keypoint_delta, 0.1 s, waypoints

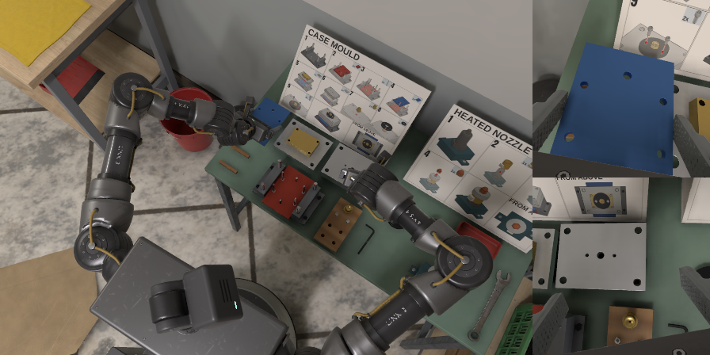R 254 1173 454, 17 87 47, 94 0 -34, 110. L -33 1272 700, 42 70 58, 81 0 -58, 101. Base. Camera 1347, -2 93 37, 100 2 0

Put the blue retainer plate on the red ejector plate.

R499501500 L523456438493499506509499494 B500500499
